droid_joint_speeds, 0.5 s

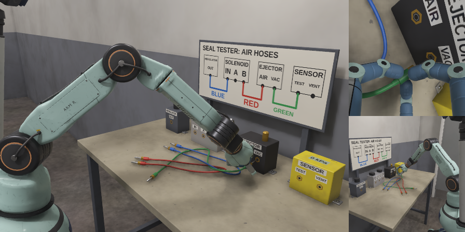R joints 35 36 88 -104 -34 138, 609 -289 894, 69 11 -71, 48 -81 34, 11, tips 0 -14 133, 10 5 130, -14 7 132. Torso joints 196. Base. Camera -160 -843 1388, 59 75 -32, 79 -62 0

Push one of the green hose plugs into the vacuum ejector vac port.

[-0.01, 0.03, -0.06, -0.03, 0.00, 0.04, 1.00, 0.000, 0.000, 0.000, 0.000, 0.000, 0.000, 0.000, 0.000, 0.000, 0.000, 0.000, 0.000, 0.000]
